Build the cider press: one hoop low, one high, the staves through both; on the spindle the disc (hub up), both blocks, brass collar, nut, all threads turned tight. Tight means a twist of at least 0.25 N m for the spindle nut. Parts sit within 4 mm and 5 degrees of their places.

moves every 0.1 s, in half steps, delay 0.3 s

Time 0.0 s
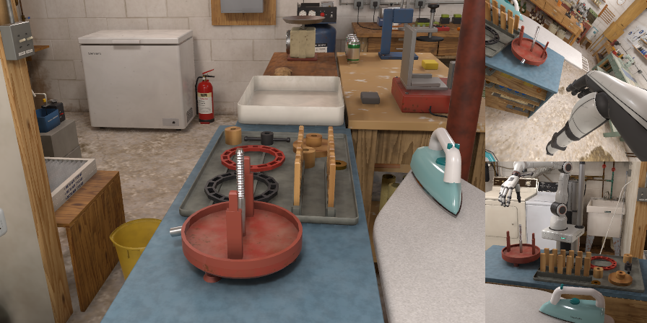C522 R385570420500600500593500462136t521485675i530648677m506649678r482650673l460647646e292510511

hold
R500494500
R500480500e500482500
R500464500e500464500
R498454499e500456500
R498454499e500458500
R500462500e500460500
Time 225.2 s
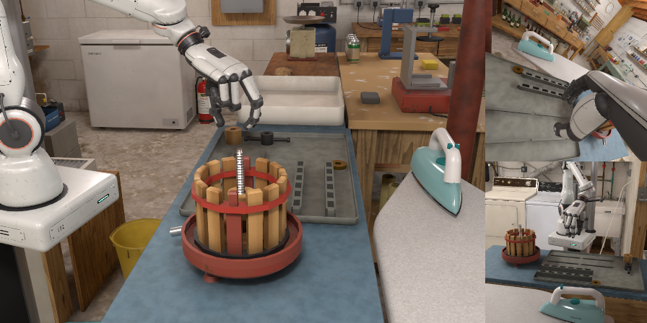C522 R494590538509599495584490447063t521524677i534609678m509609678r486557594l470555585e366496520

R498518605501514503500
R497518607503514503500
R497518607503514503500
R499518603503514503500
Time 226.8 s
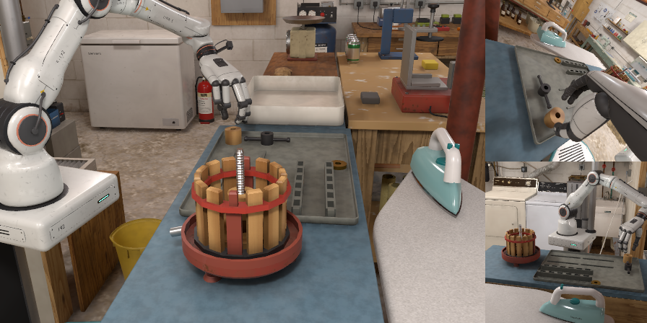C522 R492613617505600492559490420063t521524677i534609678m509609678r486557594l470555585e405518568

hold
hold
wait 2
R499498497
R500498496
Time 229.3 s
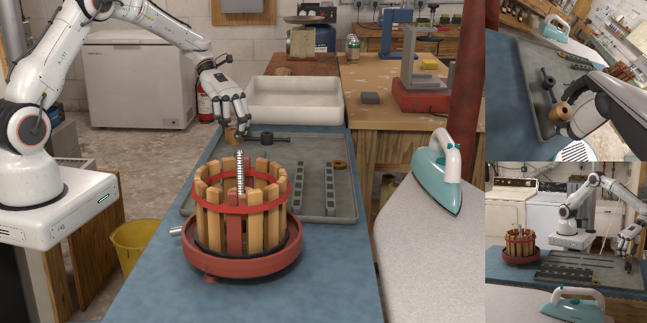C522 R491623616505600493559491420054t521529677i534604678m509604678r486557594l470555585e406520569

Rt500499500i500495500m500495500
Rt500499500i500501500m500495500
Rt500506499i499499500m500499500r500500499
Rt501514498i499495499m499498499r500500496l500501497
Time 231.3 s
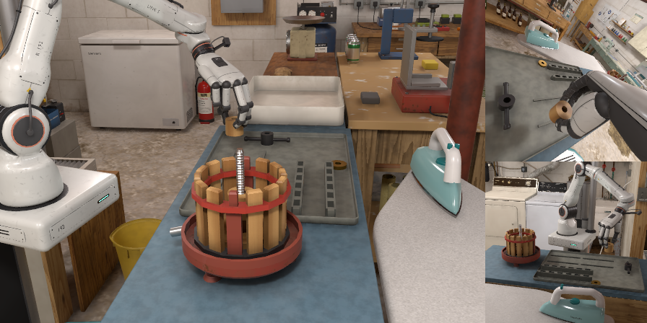C522 R493603580506600494564492424041t521535677i534598678m509595677r486560580l469559572e392501540

R499464396498496499500
R499462396498496499500
R501462397498496499500
R500464399498496499500
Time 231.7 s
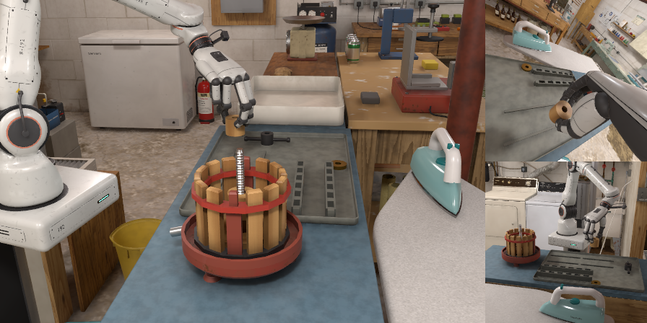C522 R494597561506600494566492425041t521535677i534598678m509595677r486561579l469559572e384498531

R501462397498496499500
R500462399
R499462396496498498500
R499464396496496498500
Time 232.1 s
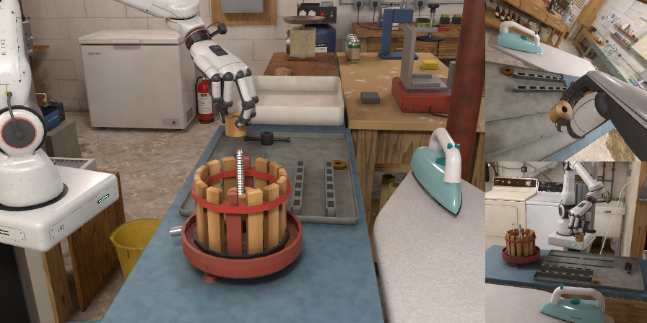C522 R494589539506600495569492428041t521535677i534598678m509595677r486561579l469559572e373496522

R500464399498496499500
R501462397498496499500
R501462397498496499500
R499462396496496498500
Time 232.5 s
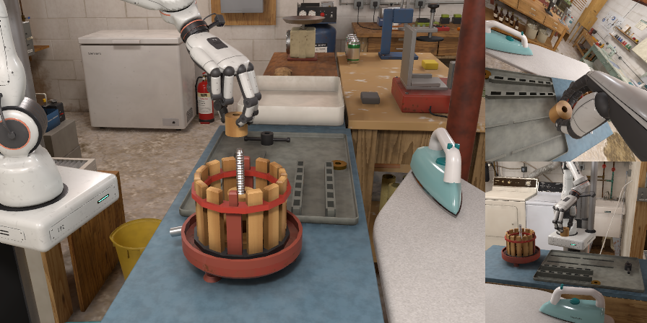C522 R495581514506600495571492430041t521535677i534598678m509595677r486561579l469559572e364496520

R501462397496496498500
R501462397
R501462397498498499500
R501462397498496499500
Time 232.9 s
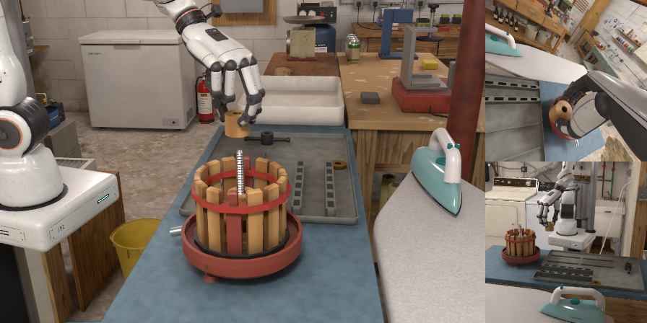C522 R496573492506600495574493433041t521535677i534598678m509595677r486561579l469559572e362496522

R501462397498496499500
R501468406498496499500
R500482428
R498496451497500497500
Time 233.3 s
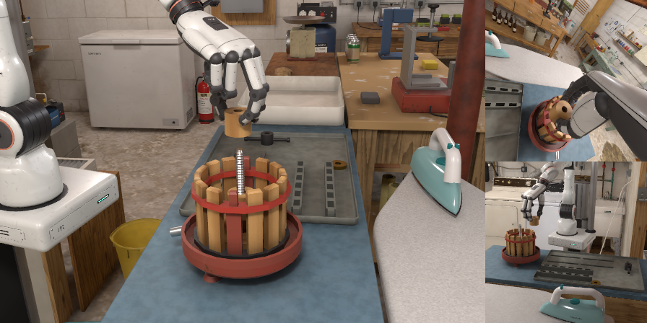C522 R497566472506600496576493435041t521535677i534598678m509595677r486561579l469559572e366496522

R497512477
R498520495498500499500
R499516502
hold
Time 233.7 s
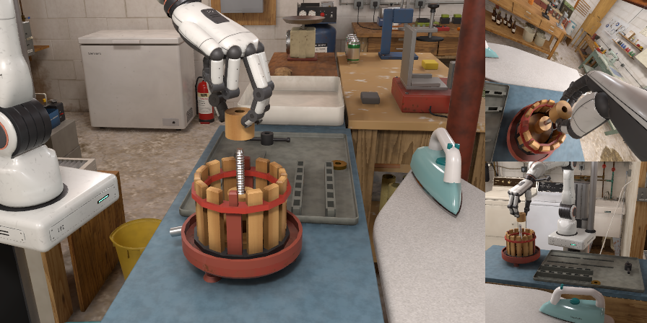C522 R497562456506600496577493437041t521535677i534598678m509595677r486561579l469559572e371496520

hold
hold
hold
hold
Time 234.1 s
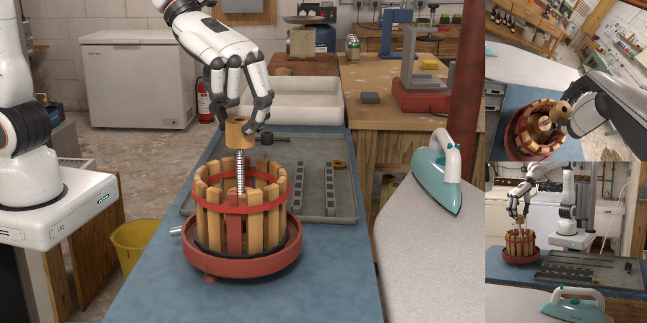C522 R497565455507600495577492437041t521535677i534598678m509595677r486561579l469559572e371496520

hold
R497498501
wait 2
R496506498501500498500
R496514498503500499500
R496518498t503518496i498489497m500494498
R498518499
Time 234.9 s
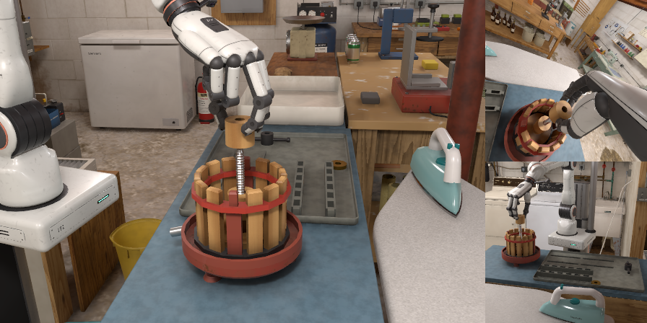C522 R497565455507600495577492437041t521535677i534598678m509595677r486561579l469559572e371496520

R498512499
hold
hold
hold
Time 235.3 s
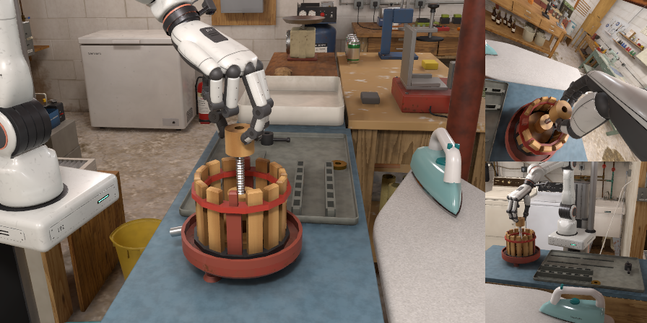C522 R497570455507600496577492437041t522534677i534598678m509595677r486561579l469559572e372496520

hold
R497518501
R497540501
R500558500
R500562500
R498554499
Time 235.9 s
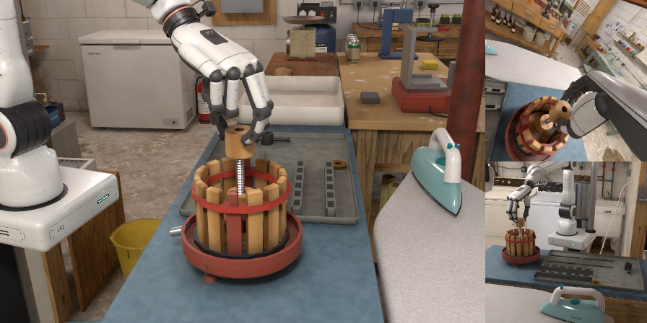C522 R497572455507600496577492437041t522534677i534598678m509595677r486561579l469559572e372496520

R498538499
R498528499t501518496
R497520501
R497510501
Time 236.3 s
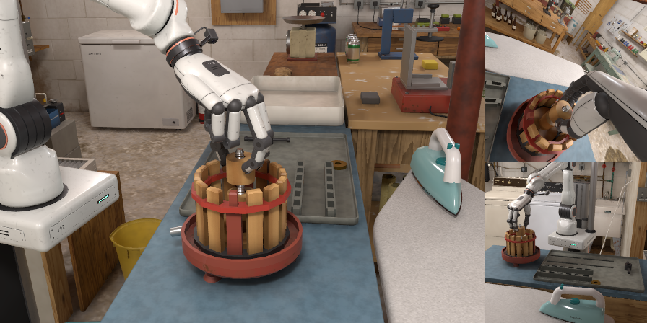C522 R497585455507600497577493437041t522534677i534598678m509595677r486561579l469559572e375496518

hold
R498498499
hold
Rt501513497i499491498m500496499
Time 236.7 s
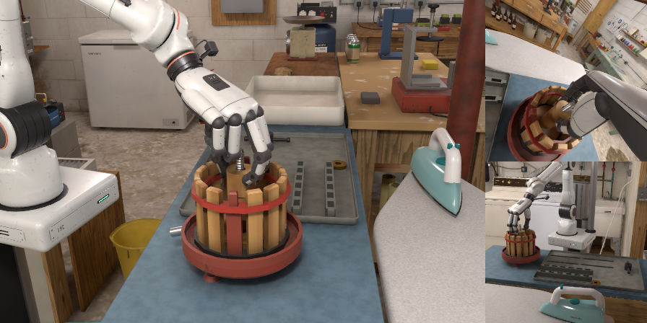C522 R497589455507600497577492437041t522534677i534598678m509595677r486561579l469559572e375496518

Rt500505499i500497499m500498499
Rt500499500i500501500m500501500
Rt500499500
Rt500499500i500502500m500502500
Rt500498500i500502500m500503500
Rt500495500i500506500m500507500r500499502l500499502
Rt500494500i500506500m500508500
